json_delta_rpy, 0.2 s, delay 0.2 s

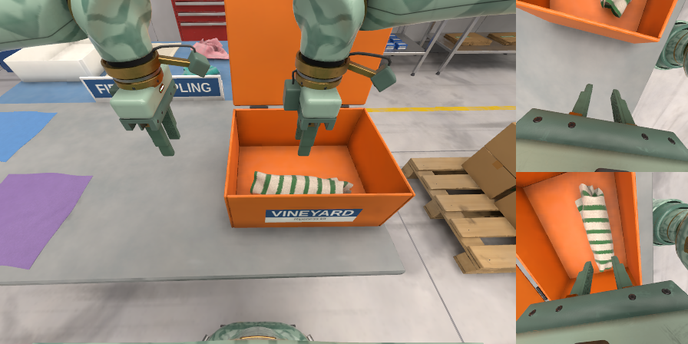R 445 -85 204, 0 0 -100, -100 1 0, 34. L 444 165 205, 1 0 -100, -100 0 -1, 34. Base. Head 0 52. Camera 161 -1 469, 62 0 -78, 0 -100 0

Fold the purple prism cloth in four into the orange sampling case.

{"base": {"forward": -2.4, "left": 48.7, "turn_left": 0.1}}
